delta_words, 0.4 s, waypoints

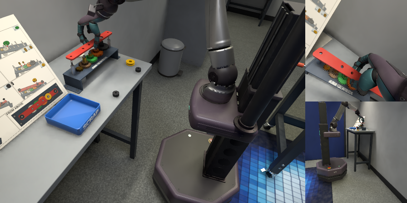R -207 400 744, 0 100 0, -92 0 39, 27, tips 15 26 124, 24 67 125, 7 68 125, -10 40 60, -21 40 54. Base. Camera 1357, 7 68 73, 99 -10 0

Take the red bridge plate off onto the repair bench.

R right 57 up 28 near 24 tipaway 0 close 15t502522493i498489497m500491497r500502497l500502497 B500500500
